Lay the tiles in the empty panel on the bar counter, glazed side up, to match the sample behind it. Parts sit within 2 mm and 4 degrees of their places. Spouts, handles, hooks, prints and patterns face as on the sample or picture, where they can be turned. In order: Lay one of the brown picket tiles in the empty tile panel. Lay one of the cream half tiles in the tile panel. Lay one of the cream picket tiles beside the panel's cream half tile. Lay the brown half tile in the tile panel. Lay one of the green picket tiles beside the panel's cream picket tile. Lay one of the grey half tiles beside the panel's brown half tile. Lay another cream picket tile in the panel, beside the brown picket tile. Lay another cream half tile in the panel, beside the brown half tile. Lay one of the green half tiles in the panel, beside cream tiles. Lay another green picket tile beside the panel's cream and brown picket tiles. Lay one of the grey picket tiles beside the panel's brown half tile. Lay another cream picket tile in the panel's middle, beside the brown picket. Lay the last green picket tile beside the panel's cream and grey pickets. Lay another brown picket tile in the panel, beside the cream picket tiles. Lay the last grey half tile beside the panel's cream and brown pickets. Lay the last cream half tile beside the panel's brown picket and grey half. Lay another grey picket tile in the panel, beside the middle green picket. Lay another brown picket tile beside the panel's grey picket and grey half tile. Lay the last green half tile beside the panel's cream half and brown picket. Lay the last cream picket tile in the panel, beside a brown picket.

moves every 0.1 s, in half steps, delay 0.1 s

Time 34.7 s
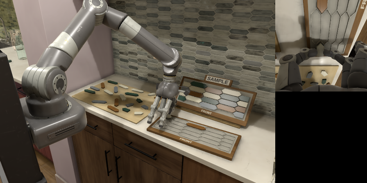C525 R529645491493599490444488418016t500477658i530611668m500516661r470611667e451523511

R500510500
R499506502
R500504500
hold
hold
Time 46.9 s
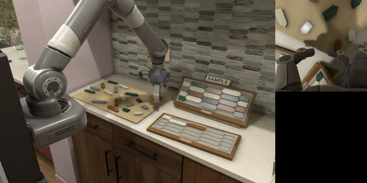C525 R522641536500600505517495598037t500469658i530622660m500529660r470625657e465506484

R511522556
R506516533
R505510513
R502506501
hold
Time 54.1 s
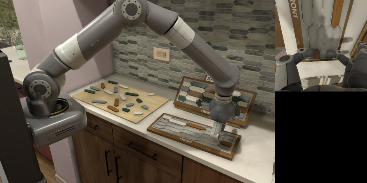C525 R577642448507599510555487583034t500469658i530618662m500527660r470621661e493516442

R415494587499496502500i500504496r500503497
R410498587498494503500
R409500586i500502498
R409500586499496502500r500504497
R407500584499494502500
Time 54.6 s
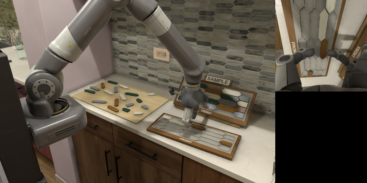C525 R552641473506599509551490585037t500468658i530624657m500528660r470622660e480503454

R407500584r500502498
R409500586498496503500r500501499
R410500587498494503500
R412500588
R412500591499496502500e453490548
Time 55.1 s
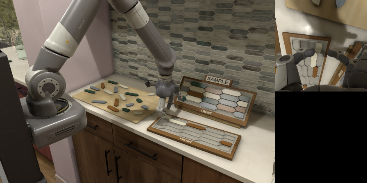C525 R526641497505600507547491588037t500468658i530624657m500528660r470625657e466496465

R417500594499494502500e455494549
R420500598499494502500e457498546
R422500597499496502500e461504546
R427500601499496502500e463508548
R432500604499496502500e466514550
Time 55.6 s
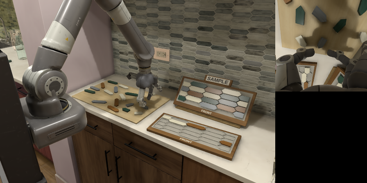C525 R504641523503600506544493590037t500468658i530624657m500528660r470625657e454495478

R439500608499496502500e468518551
R444500612500496500500e471524553
R450502611500494500500e476528554
R458512597e483534554
R470522581502498501500
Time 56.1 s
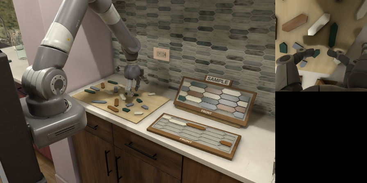C525 R488641554503600504540495591037t500468658i530624657m500528660r470625657e445501493

R481522553502498501500
R489516531
R497510515
R501506503
hold
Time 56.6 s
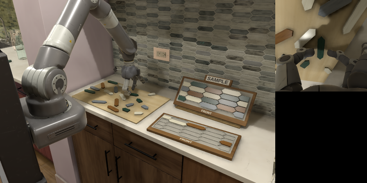C525 R484646565502600505539495592037t500468658i530624657m500528660r470625657e444508502

hold
hold
R500500500
R500502500t500505500m500496500
R503510499500502500500t500506500m500495500
R506516499500504500500
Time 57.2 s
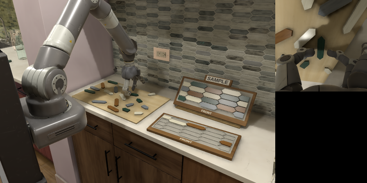C525 R484647565502600505539495592033t500470658i530624657m500527660r470625657e444508502

R504516501t500503500m500495500
R502510501t500503500m500495500
R500504500
Rt500503499m500495500
Rt500504500m500495501
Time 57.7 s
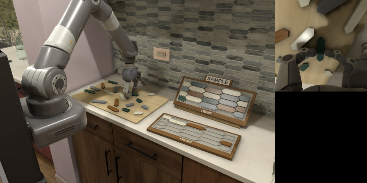C525 R485650565502600505541495591021t500475658i530624657m500520660r470625657e445510503

Rt500504500
Rt500504500m500499500
Rt500501499i500499502m500497498r500498502
Ri500497503r500493506
Ri500494505
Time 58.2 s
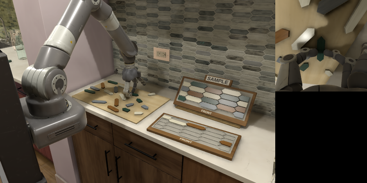C525 R485650565502600505541495591016t500478658i530624657m500517661r470624658e445510503

R500498500i500493506r500494505
R500494500i500492506r500494504
R501486498500504500500t500502499i500492506m500496498r500495504
R504480493500508500500r500495503
R510476485500516500500
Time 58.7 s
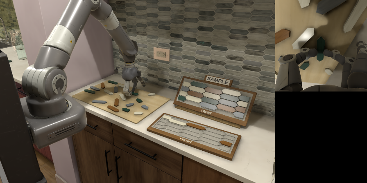C525 R485648564502600505543495590016t500477658i530613666m500517660r470614665e444509503

R517476475500528500500i500498501r500497502
R525476464500542500500
R534478453500554500500
R539486446500564500500
R539494442501568498500
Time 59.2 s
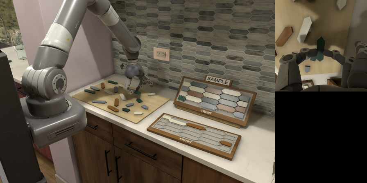C525 R490642556504600504569494572016t500477658i530611668m500517660r470611668e442504499

R540498440499568497500
R540498440498570499500
R540500440500570500500
R540500438499568497500
R540498438499568497500
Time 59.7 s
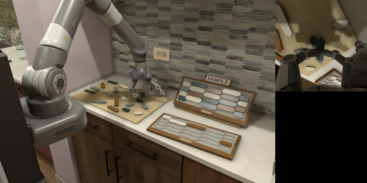C525 R503641538507600501600493505016t500477658i530611667m500517660r470611668e440503497

R537500441499570497500e494510513
R540500440498570499500e496514517
R542500441498568499500
R542500441498568499500
R542500441498568499500
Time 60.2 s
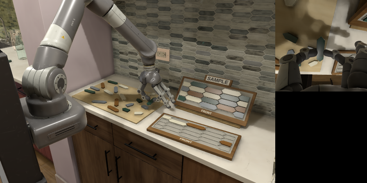C525 R514641521507600495581492441016t500477658i530611667m500517660r470611668e440505500

R542500441497568498500
R544500443497568498500
R544500445498568499500
R544500445498570499500
R547500445498568499500
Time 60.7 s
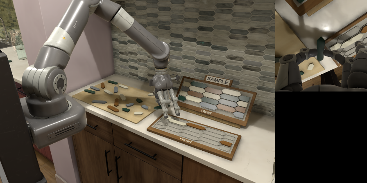C525 R526641505502599490526490404016t500477658i530611667m500517660r470611668e445511504

R547500448498568499500
R549500449498568499500
R548500450498566499500
R543502457497558501500
R537506467500548500500
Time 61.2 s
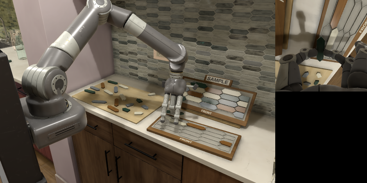C525 R539641490496599489461488409016t500477658i530611667m500517660r470611668e456522507

R527512477500528500500
R516514484500510500500
R507510493
R501506498
R500504500498500499500
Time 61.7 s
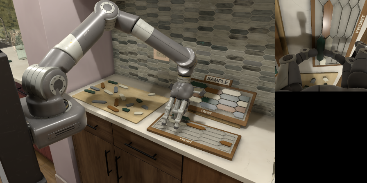C525 R545644486493599490445488417016t500477658i530611667m500517660r470611668e464528507

hold
R500500500500500500500
hold
hold
R498506499502502501500
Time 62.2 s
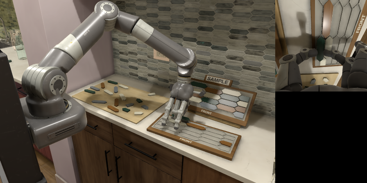C525 R545644486493599490445488417016t500477658i530611667m500517660r470611668e463528507

R497514498
R497514498
R497510501
R499506502
R500506500
